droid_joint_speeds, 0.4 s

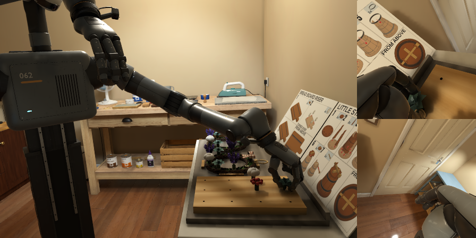R joints 103 42 -62 94 -106 96 -108, 502 65 429, 0 0 -100, 100 0 0, 96, tips 17 -13 122, 29 106 123, 6 107 125, -18 107 121. L joints 21 54 -21 73 38 -52 35, 636 531 56, 0 1 -100, -92 -39 0, 11, tips 17 -34 121, 25 -65 124, 6 -59 122, -13 -40 59. Torso joints 710. Base. Camera 1076 -143 449, -81 54 -21, 57 82 -7

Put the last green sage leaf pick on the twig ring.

[0.00, 0.00, 0.00, 0.00, 0.00, 0.00, 0.00, 0.00, 0.000, 0.000, 0.000, 0.000, 0.000, 0.000, 0.000, 0.000, 0.000, 0.000, 0.000, 0.000, -0.04, 0.12, 0.10, 0.20, 0.08, -0.16, 0.01, 0.88, -0.004, 0.040, 0.013, 0.002, -0.023, 0.008, 0.000, -0.018, 0.008, 0.000, -0.003, -0.005, 0.000, 0.000, 0.000, 0.000]
